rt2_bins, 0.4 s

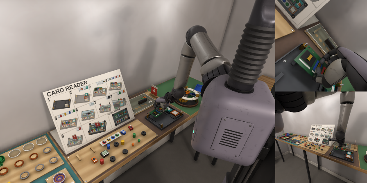R 307 -430 37, 0 0 -100, 88 -48 0, 6, tips 14 25 90, 16 50 91, 5 37 55, -8 35 49. Base. Camera 170 487 724, 25 -82 -52, -94 -32 6

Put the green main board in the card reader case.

0 128 128 121 128 128 127 255 128 128 128 128 128 128 128 128 128 128 128 128 128 128 128
